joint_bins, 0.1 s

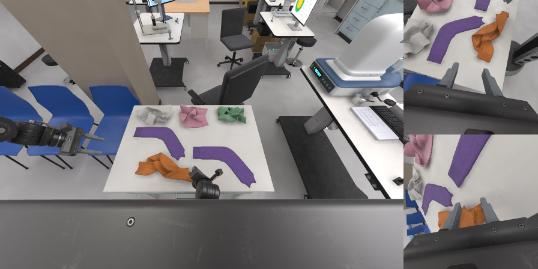R joints -10 -2 -65 110 70 -51 28, 330 20 860, 61 20 -77, -48 -68 -56, 43. L joints 86 85 -111 101 -44 28 22, 404 465 1008, 18 -60 -78, -98 -10 -15, 54. Torso joints 872. Base. Camera 119 0 1553, 53 0 -85, 0 -100 0

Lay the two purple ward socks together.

124 127 135 136 129 124 108 101 128 127 129 138 131 114 145 124 128 128 128 128
